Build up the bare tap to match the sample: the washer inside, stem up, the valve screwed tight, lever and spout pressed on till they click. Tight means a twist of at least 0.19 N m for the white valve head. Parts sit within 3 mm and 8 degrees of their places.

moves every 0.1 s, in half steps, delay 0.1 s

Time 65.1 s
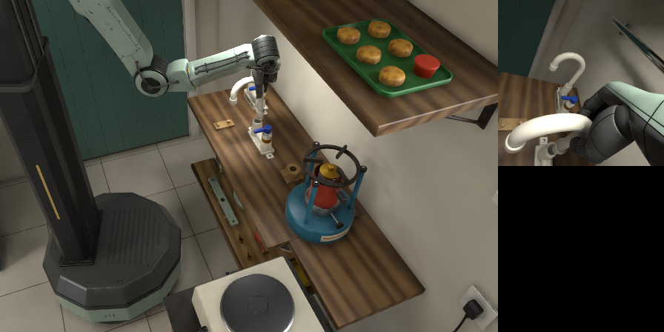C546 R524732561500600500519500598012t519539648i531569650m508571650r486551567e442701532

R500524502498498510500
R502528502498498508500
R502528500
R498524500
R498520500
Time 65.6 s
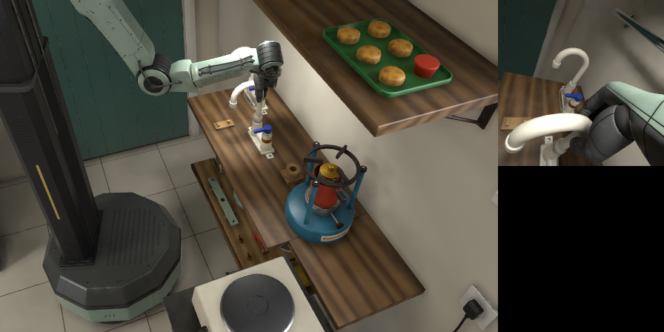C546 R524737562494600499518502598012t519539648i531569650m508571650r486551567e444700532

R500512500
hold
hold
hold
R500500500500502500500t502518494i498489496m499491496r500501500
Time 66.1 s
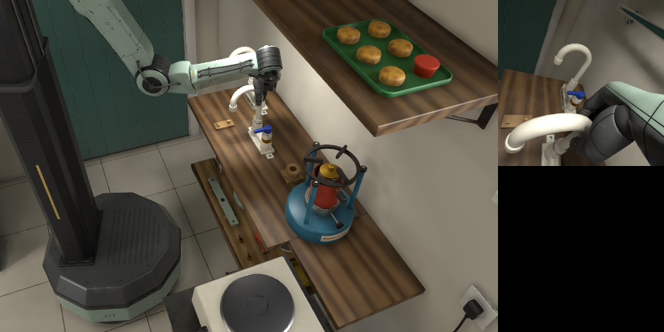C546 R524740562495600499518502598012t519539648i531569650m508571650r486551567e443701532

R500500500500504500500t502521494i498488496m499490496
R500504500t502521493
R500510500
R500512500
R500516500
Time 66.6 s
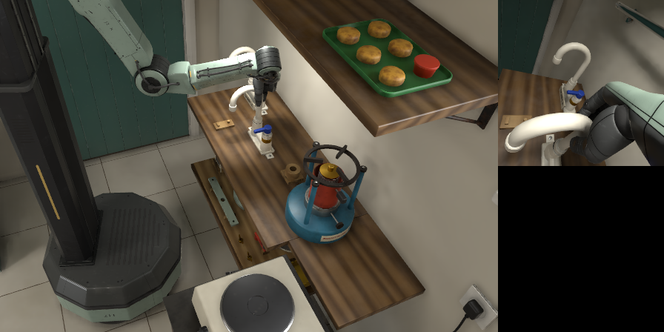C546 R524741562495600499520502598011t519540648i531569650m507570649r486552567e442701532

R500520500
R498522500
R500522500
R500522500
hold
